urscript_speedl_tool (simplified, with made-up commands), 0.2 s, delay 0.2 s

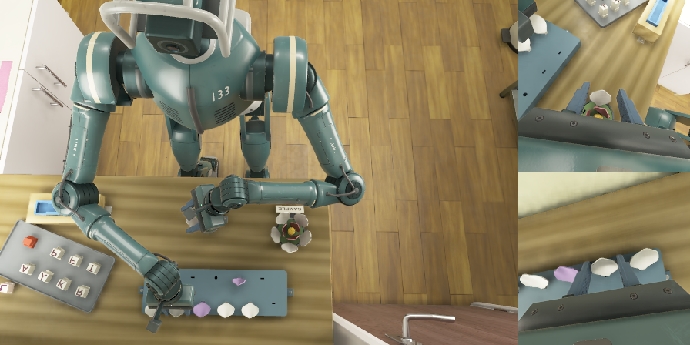R -217 1043 -108, -1 90 -43, -100 0 2, 45. L -187 984 131, -63 75 -20, -29 1 96, 50. Base. Camera 1087, 0 97 26, 100 0 0

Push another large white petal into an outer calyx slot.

right: speedl(in_tool([0.008, 0.000, -0.017, 0.00, 0.00, 0.00]), a=5)
right: rq_move(168)
left: speedl(in_tool([-0.005, -0.020, -0.007, 0.21, -0.05, -0.22]), a=5)
left: rq_move(120)
set_base([0.000, 0.000, 0.00])
